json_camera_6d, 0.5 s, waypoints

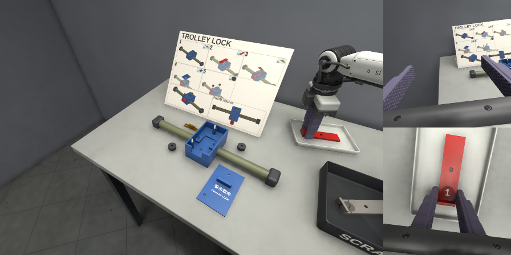R 416 14 620, 15 74 65, -21 67 -71, 33. L -430 -30 318, 54 -52 66, 84 35 -42, 128. Base. Camera 1252, 0 -73 -68
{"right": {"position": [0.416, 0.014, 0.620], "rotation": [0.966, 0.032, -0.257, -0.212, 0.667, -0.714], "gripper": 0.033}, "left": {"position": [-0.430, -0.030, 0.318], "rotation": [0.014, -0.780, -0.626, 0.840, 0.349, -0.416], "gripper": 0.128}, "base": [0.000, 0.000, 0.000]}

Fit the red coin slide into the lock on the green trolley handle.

{"right": {"position": [0.415, -0.019, 0.588], "rotation": [0.966, 0.033, -0.257, -0.212, 0.667, -0.714], "gripper": 0.025}, "left": {"position": [-0.430, -0.030, 0.318], "rotation": [0.014, -0.780, -0.626, 0.840, 0.349, -0.416], "gripper": 0.128}, "base": [0.000, 0.000, 0.000]}
